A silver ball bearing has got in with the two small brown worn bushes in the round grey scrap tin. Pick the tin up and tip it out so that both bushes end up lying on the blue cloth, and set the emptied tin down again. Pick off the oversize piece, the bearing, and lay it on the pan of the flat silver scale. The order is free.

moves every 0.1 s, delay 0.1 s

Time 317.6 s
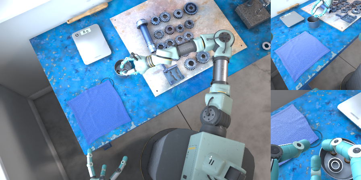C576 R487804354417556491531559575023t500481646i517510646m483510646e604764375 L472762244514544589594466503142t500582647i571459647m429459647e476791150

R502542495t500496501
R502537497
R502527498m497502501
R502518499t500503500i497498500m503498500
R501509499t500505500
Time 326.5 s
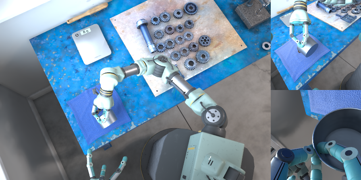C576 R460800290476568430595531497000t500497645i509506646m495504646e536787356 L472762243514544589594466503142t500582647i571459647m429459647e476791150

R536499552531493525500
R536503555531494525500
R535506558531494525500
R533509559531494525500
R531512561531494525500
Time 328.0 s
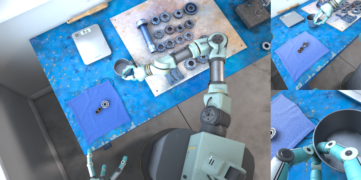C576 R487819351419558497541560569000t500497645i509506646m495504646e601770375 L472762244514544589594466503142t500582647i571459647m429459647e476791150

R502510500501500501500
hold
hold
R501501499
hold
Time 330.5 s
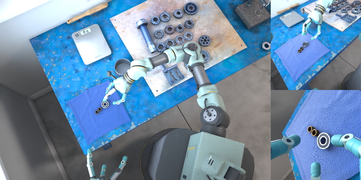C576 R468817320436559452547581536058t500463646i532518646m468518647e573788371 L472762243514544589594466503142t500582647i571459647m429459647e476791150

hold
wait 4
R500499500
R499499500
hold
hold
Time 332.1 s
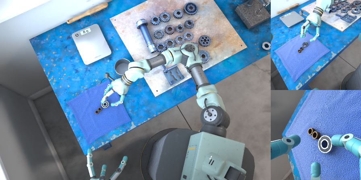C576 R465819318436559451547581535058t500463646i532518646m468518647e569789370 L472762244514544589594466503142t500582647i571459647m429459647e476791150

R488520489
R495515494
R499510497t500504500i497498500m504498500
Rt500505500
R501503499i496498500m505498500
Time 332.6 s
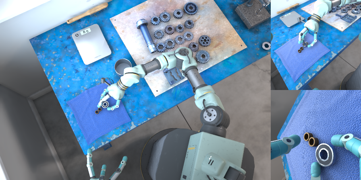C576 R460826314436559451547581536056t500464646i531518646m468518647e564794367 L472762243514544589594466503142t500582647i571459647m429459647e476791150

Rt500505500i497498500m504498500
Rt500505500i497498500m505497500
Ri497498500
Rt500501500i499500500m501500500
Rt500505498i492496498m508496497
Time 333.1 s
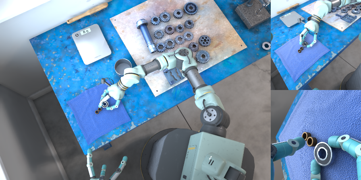C576 R460827314436559451547581536043t500472646i527515646m474514647e564795367 L472762243514544589594466503142t500582647i571459647m429459647e476791150

Rt500511496i485492494m516492493
R501495499t500514495i481489492m520489491
R501491499t500509497i482492493m518492493
R501483499t500490504i498503502m500504502
R501477500m499506502
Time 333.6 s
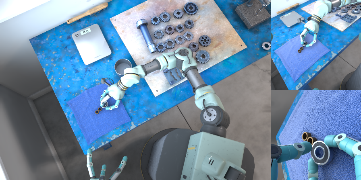C576 R460827314436559451547581536029t500485642i526509645m476507645e564794367 L472762243514544589594466503142t500582647i571459647m429459647e476791150

R501477500i498505502m500506502
R501480499i496503500m502505500
Ri496502499m503504499
Ri495501499m504502499
Ri495499499
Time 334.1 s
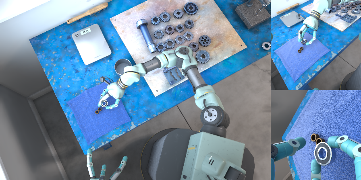C576 R460820314436559451547581536044t500472647i526516648m473516648e564792368 L472762243514544589594466503142t500582647i571459647m429459647e476791150

Ri495498498m505499499
Rm506498498
Ri495497498m506497498
Ri495497498m507497498
Ri494497498m507497498
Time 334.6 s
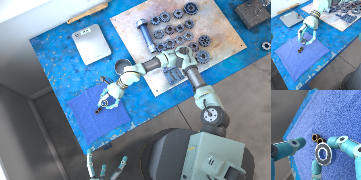C576 R460819314436559451547581536043t500472647i525516647m474517647e563791368 L472762243514544589594466503142t500582647i571459647m429459647e476791150

Rm507497498
Rm508496498
R500496502500501500500i493498498
R499492506500503500500m508497498
R497484516500506500500i492498497m508498497
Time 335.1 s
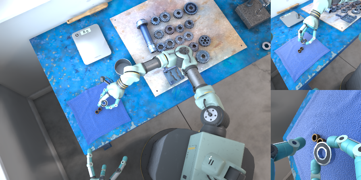C576 R460819314436559451547581536042t500472647i526514647m474514647e564791368 L472762243514544589594466503142t500582647i571459647m429459647e476791150

R495477527500510500500
R491472541500515500500m509498497
R488471554500520500500i491498497
R485475565500524500500
R484482573500527501500m510498497
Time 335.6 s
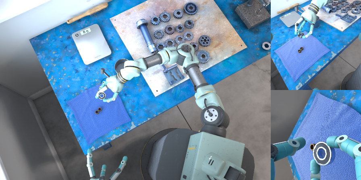C576 R458813323431559458551581530041t500472647i526514646m475513647e565787370 L472762243514544589594466503142t500582647i571459647m429459647e476791150

R483489577500528501500
R482494579500529501500i490499498
R482496580500530500500
R481498580500530500500m511499497
R481499579501530500500i489498497
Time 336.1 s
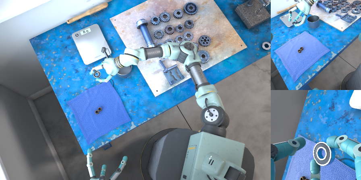C576 R450808355420559487558581509041t500472647i525514647m475513647e566784371 L472762244514544589594466503142t500582647i571459647m429459647e476791150

R481501579501530500500
R482506575501529500500m511498497
R483511571501527500500i488498497m512498497
R485518560501523500500
R489525548501519500500
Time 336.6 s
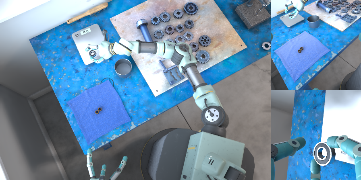C576 R443810385421559517558581487041t500472647i525514647m475514647e559785369 L472762244514544589594466503142t500582647i571459647m429459647e476791150

R493528532501513500500i488498496
R496529518i487498496m513498496
R498525507
R500520502500502500500
R501513499
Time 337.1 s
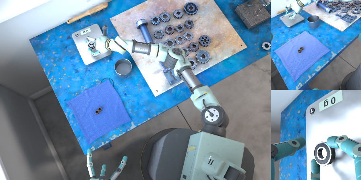C576 R440820399425559531555581477041t500472647i525514647m475514647e553789365 L472762244514544589594466503142t500582647i571459647m429459647e476791150

R501508499i486498496
Rm514498496
Ri486497495m514498495
hold
Ri486498495
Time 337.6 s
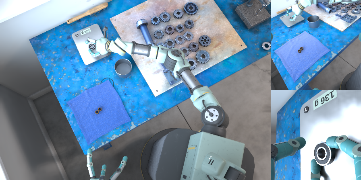C576 R439824399426559531554581477041t500472647i525514647m475514647e552791364 L472762243514544589594466503142t500582647i571459647m429459647e476791150

Rm515499495
Ri485499495
Rt500499500i486499496m514500496
R499498499t500491500i494504497m506504497
R497497501t500494500i492503497m508504497
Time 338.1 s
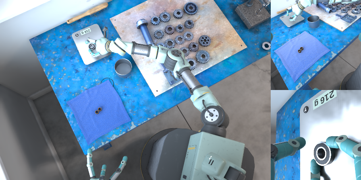C576 R439824399426559531554581477040t500472647i525513647m475513647e552791364 L472762243514544589594466503142t500582647i571459647m429459647e476791150

R496494501t500493500i495505497m505506497
R497491501t500498500i495504498
R500483499t500493500i502506499m498506499
R503474498t500488500i510509500m490509500
R513464494i512509500m488509500
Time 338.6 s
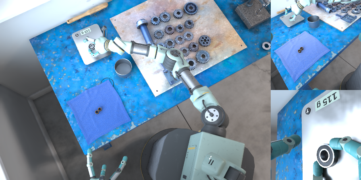C576 R438823400426559531555580476051t500464647i526519645m474519645e551790363 L472762243514544589594466503142t500582647i571459647m429459647e476791150

R525458489i513504501m488504501
R536454485i508499501m492499501
R543452482i505497501m495497501
R542457482
R535466485
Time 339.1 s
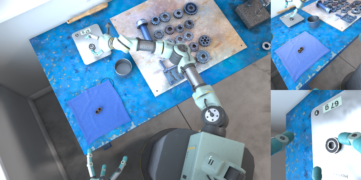C576 R447808397426559532554581477080t500452647i541525646m460525646e560784369 L472762244514544589594466503142t500582647i571459647m429459647e476791150

R524477489
hold
hold
hold
hold
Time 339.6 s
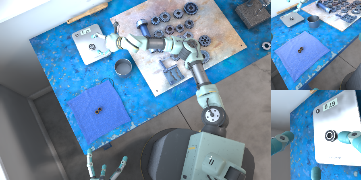C576 R456799393426559531554581477080t500452647i542524646m459525646e569779373 L472762243514544589594466503142t500582647i571459647m429459647e476791150

hold
hold
hold
R501497498
hold
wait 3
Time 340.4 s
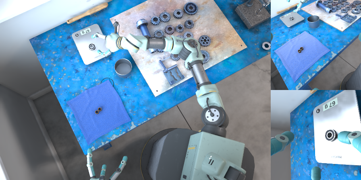C576 R456799392426559531554581477080t500452647i542524646m459525646e569779373 L472762244514544589594466503142t500582647i571459647m429459647e476791150

hold
hold
hold
hold
hold
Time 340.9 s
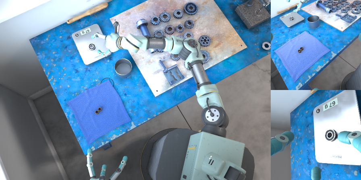C576 R456799392426559531554581477080t500452647i542524646m459525646e569779373 L472762244514544589594466503142t500582647i571459647m429459647e476791150

done
